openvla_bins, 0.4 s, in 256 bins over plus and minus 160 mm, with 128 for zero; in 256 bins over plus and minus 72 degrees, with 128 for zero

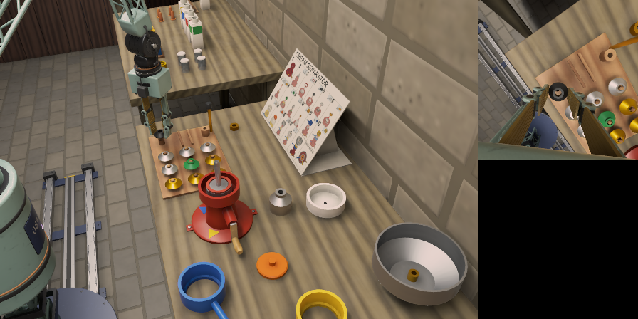R -294 -112 1606, 4 78 63, 91 22 -34, 50. Camera 974, -4 -78 -62

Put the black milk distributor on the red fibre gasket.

155 121 62 128 128 128 70
